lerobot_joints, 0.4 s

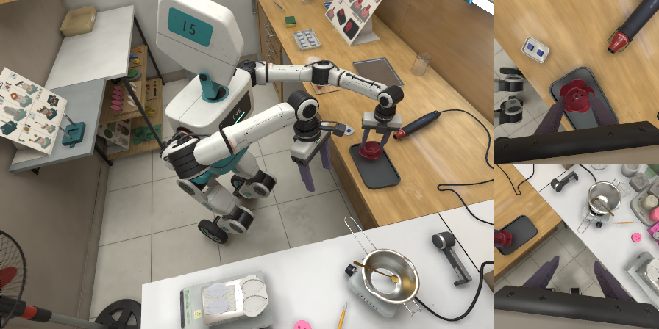R joints 136 22 -111 82 -62 88 61, 515 -116 279, 26 -4 -96, -14 -99 0, 86. L joints 88 26 -75 52 80 -101 -49, 612 258 67, 0 1 -100, 96 29 0, 58. Torso joints 204. Base. Camera 639 -584 990, -39 46 -80, 85 51 -12
{"right_j1.pos": 135.7, "right_j2.pos": 21.8, "right_j3.pos": -110.5, "right_j4.pos": 81.6, "right_j5.pos": -62.2, "right_j6.pos": 88.5, "right_j7.pos": 61.4, "right_grip.pos": 67, "left_j1.pos": 88.3, "left_j2.pos": 26.4, "left_j3.pos": -74.8, "left_j4.pos": 52.1, "left_j5.pos": 79.6, "left_j6.pos": -100.8, "left_j7.pos": -48.7, "left_grip.pos": 45, "t1.pos": 204.0, "forward.pos": 0.0, "left.pos": 0.0, "turn_left.pos": 0.0}

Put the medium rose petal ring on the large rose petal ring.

{"right_j1.pos": 135.7, "right_j2.pos": 21.8, "right_j3.pos": -110.5, "right_j4.pos": 81.6, "right_j5.pos": -62.2, "right_j6.pos": 88.5, "right_j7.pos": 61.4, "right_grip.pos": 67, "left_j1.pos": 87.3, "left_j2.pos": 26.6, "left_j3.pos": -74.8, "left_j4.pos": 52.4, "left_j5.pos": 79.3, "left_j6.pos": -99.8, "left_j7.pos": -48.6, "left_grip.pos": 42, "t1.pos": 204.0, "forward.pos": 0.1, "left.pos": -0.1, "turn_left.pos": 0.0}
